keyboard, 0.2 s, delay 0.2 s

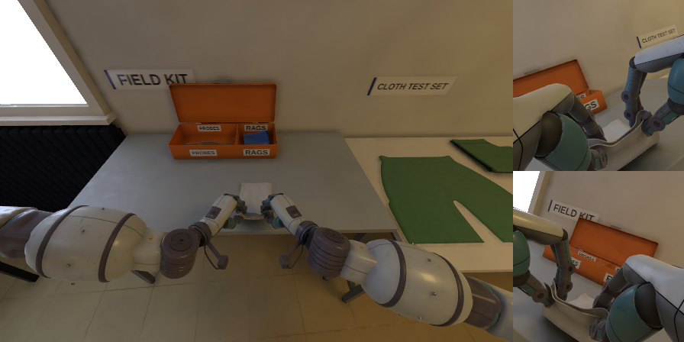R 37 559 347, -38 84 39, -22 -49 84, 0, tips 22 50 152, 30 69 154, 6 69 153. L -56 560 346, 36 84 40, -20 49 -85, 0, tips 22 -50 152, 30 -69 154, 6 -67 152. Base. Head 0 45. Camera 1447, 0 71 71, 100 0 0

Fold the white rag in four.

R> d1 r4 w12 k5 L> d1 r4 w11 k5
